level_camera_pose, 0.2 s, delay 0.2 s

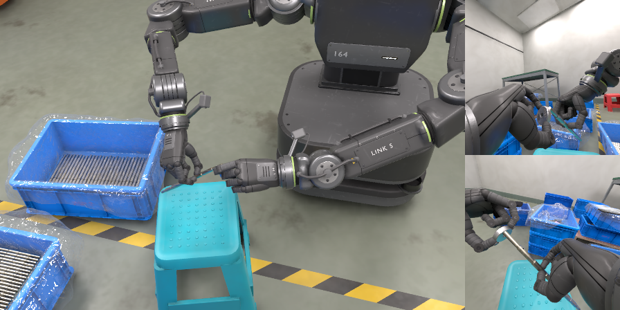R -114 684 655, 46 86 -21, -41 0 -91, 0, tips 14 30 90, 16 46 91, 5 37 52, -8 36 47, -18 35 42. L -54 635 623, -76 54 36, 65 59 48, 14, tips 14 -20 91, 14 -57 91, 5 -38 53, -9 -36 47, -18 -35 43. Camera 1061, -4 68 73, 100 5 0
R471671414546586479459500409000t500500500i500500500m500500500r500500500l500500500 L486659406424554536565559548014t500500500i500500500m500500500r500500500l500500500

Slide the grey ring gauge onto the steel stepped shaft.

R471671414545587479459500409000t502511495i503488491 L488656406419553526558562553000t500488495i502512495
